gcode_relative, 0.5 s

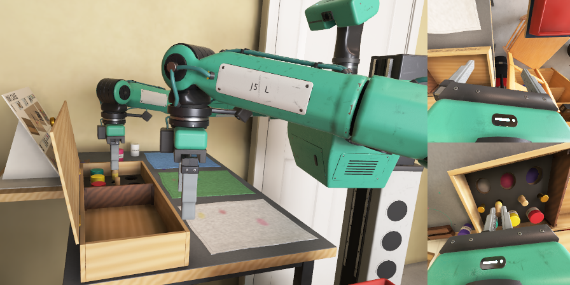R 703 -32 82, -1 0 -100, -22 98 0, 13. L 526 399 150, 0 0 -100, 0 100 0, 110. Base. Camera 566 925 351, -15 -97 -20, -99 14 6

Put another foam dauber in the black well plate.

T1 G91 G1 X-1.1 Y0.9 Z-12.2 A0.0 B0.0 C0.0 S8.5
